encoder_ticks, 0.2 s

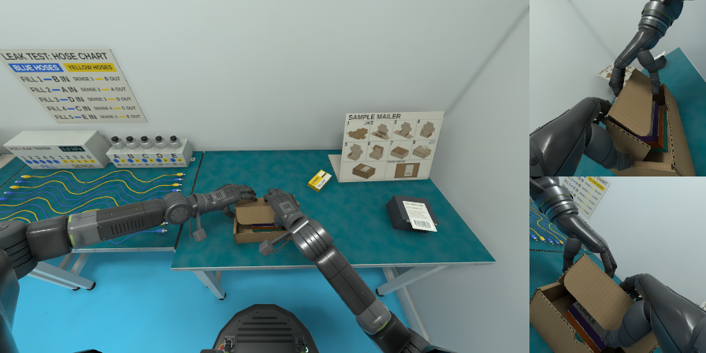R joints 5 15 -36 122 -6 -57 23, 418 -25 131, 39 16 -91, 84 34 42, 69, tips 15 4 124, 21 88 125, 4 89 125, -13 89 121, -27 89 109. L joints 57 52 -90 104 79 -5 -18, 444 73 114, 25 -41 -88, -45 76 -48, 76, tips 14 -3 125, 21 -95 125, 4 -93 125, -13 -89 122, -28 -91 109. Torso joints 337. Base. Head 0 47. Camera 76 1 677, 67 0 -74, 0 -100 0
2103,2217,1636,3439,1977,1394,2310,69,15,4,124,21,88,125,4,89,125,-13,89,121,-27,89,109,2697,2635,1026,3235,2947,1989,1846,76,14,-3,125,21,-95,125,4,-93,125,-13,-89,122,-28,-91,109,337,0,0,2048,2048,2583

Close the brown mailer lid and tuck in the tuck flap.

2163,2196,1633,3407,2043,1274,2286,56,15,7,124,21,89,126,4,88,125,-13,88,121,-27,90,109,2694,2634,1025,3234,2946,1991,1846,79,15,-1,125,21,-93,126,4,-93,125,-13,-89,122,-28,-91,109,336,0,0,2048,2048,2583
